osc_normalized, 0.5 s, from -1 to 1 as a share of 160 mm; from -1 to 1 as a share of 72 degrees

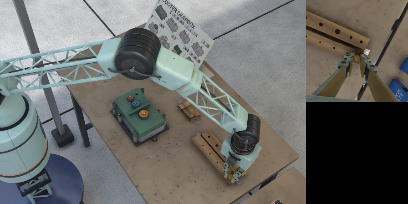R 691 -694 55, 0 0 -100, 26 -97 0, 19. Camera 6 -1146 1547, 33 50 -80, 84 -55 0

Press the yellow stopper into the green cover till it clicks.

[-0.007, 0.011, 0.116, 0.000, 0.000, 0.000, 1.00]
